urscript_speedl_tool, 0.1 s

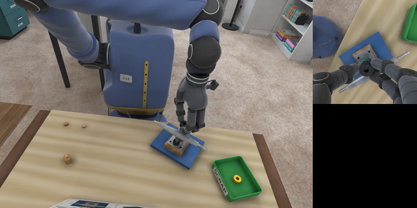R 135 490 430, 0 100 1, 37 1 -93, 20, tips 0 -22 177, 15 21 178, -15 20 178. Camera 625, 6 69 72, 100 -8 0

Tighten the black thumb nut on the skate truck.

speedl(in_tool([0.002, -0.001, -0.011, 0.01, 0.00, -0.48]), a=5)
rq_move(216)
set_thumb([0.000, -0.015, 0.001])
set_index([0.000, 0.012, 0.001])
set_middle([0.000, 0.021, 0.001])
